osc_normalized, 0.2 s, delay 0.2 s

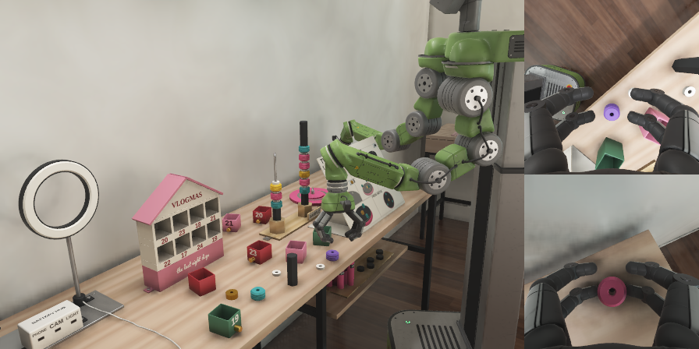R 454 -707 15, 31 -42 -85, -80 -60 0, 36, tips 18 -26 131, 18 26 131, -18 27 131, -18 -27 131. L 438 360 90, -4 14 -99, 95 30 0, 46, tips 18 31 131, 18 -31 131, -18 -31 130, -18 31 130. Base. Camera 454 1598 674, 16 -94 -29, -99 -15 -4

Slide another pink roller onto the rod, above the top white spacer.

[0.000, 0.000, 0.000, 0.000, 0.000, 0.000, 0.61, 0.000, 0.026, -0.008, 0.000, -0.041, -0.014, 0.000, -0.039, -0.021, 0.000, 0.044, -0.019, 0.000, 0.000, 0.000, 0.000, 0.000, 0.000, 0.26, 0.000, 0.000, 0.000, 0.000, 0.000, 0.000, 0.000, 0.000, 0.000, 0.000, 0.000, 0.000, 0.000, 0.000, 0.000]
